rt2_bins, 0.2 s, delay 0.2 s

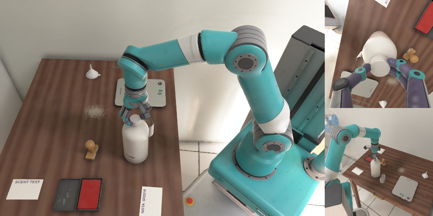R 278 -338 213, 1 -1 -100, 95 -31 1, 26, tips 0 -19 121, 10 21 123, -10 22 123. Camera 623 53 873, -50 -42 -76, -69 72 6

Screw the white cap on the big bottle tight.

0 128 128 128 127 127 49 228 128 128 128 128 128 128 128 128 128
